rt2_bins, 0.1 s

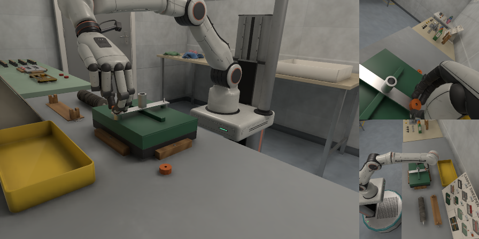R 694 95 938, -1 0 -100, -1 100 0, 20, tips 20 45 176, 34 87 178, 9 86 178, -14 58 84, -30 58 76. Camera 1016 686 1145, -65 -67 -35, -73 68 4

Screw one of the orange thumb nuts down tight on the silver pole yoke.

0 128 128 128 128 128 98 246 128 128 128 128 128 128 128 128 128 128 128 128 128 128 127
